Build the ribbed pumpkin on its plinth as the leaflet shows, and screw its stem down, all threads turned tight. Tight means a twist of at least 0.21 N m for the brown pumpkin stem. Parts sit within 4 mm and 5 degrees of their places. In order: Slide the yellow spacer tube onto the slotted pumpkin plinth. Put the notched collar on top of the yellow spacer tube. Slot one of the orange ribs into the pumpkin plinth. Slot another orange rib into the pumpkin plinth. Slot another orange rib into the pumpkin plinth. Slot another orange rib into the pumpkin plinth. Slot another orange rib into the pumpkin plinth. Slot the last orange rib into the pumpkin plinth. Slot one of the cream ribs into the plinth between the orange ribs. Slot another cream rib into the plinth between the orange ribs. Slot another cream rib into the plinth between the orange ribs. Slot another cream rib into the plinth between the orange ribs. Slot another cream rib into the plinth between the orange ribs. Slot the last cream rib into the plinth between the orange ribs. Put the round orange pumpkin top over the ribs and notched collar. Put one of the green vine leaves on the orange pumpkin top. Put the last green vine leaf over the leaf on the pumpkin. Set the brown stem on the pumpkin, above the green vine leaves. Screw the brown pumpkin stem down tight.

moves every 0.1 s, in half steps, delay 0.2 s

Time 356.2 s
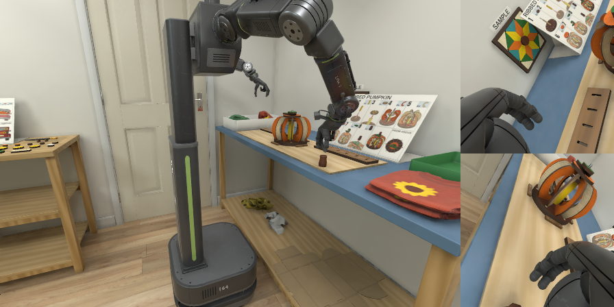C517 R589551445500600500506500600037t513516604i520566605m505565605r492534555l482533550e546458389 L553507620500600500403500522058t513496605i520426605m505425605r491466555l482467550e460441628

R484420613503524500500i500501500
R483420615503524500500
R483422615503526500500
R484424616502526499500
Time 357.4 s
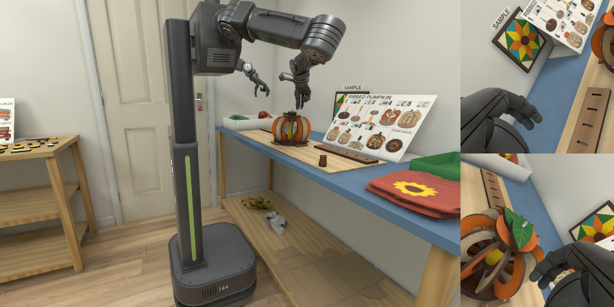C517 R582518508500600499550501586040t513513604i520566605m505566605r492534556l482533550e567468413 L553507621500600500403500522058t513496605i520426605m505425605r491466555l482467550e460441628

R479500630500530500500e533518654
R480500622500528500500e530488646
R485498595502522499500e524468618
R489500564502514499500e515466582
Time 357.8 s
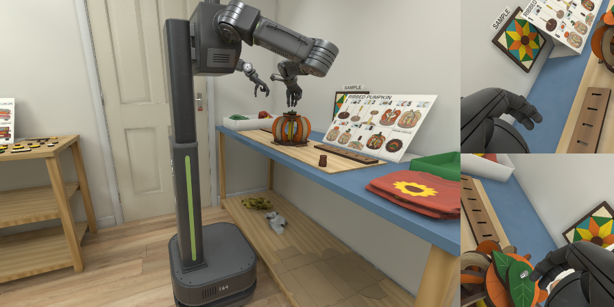C517 R579517532500600499566501575040t513513604i520566605m505566605r492534556l482533550e575475439 L553507621500600500403500522058t513496605i520426605m505425605r491466555l482467550e460441628

R493500531e509478544
hold
hold
hold
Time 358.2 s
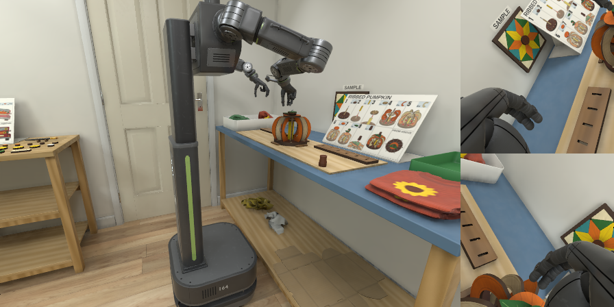C517 R578517546500600500573500568040t513513604i520566605m505566605r492534556l482533550e578470456 L553507621500600500403500522058t513496605i520426605m505425605r491466555l482467550e460441628

hold
hold
hold
R500500497
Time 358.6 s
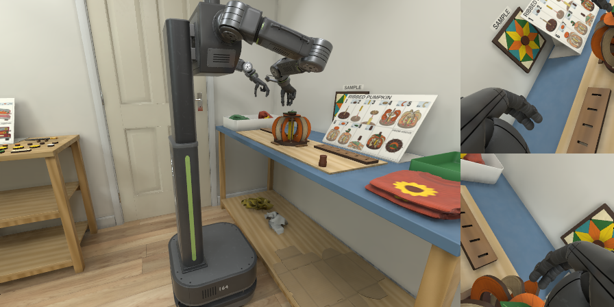C517 R578517547500600500573500568040t513513604i520566605m505566605r492534556l482533550e578470456 L553507621500600500403500522058t513496605i520426605m505425605r491466555l482467550e460441628

R502500496
hold
hold
hold
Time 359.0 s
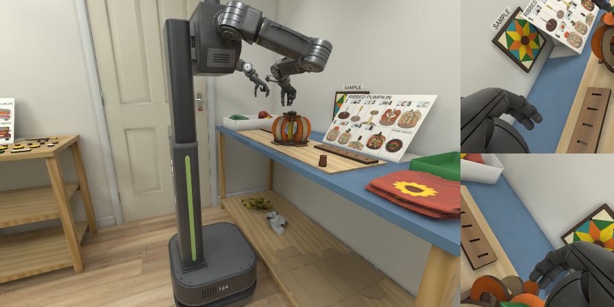C517 R578518547500600500573500568040t513513604i520566605m505566605r492534556l482533550e578470456 L553507621500600500403500522058t513496605i520426605m505425605r491466555l482467550e460441628

R498500497e503492500
R496500495500498500500e504488502
R496500495e504488499
R496502495
R498510497
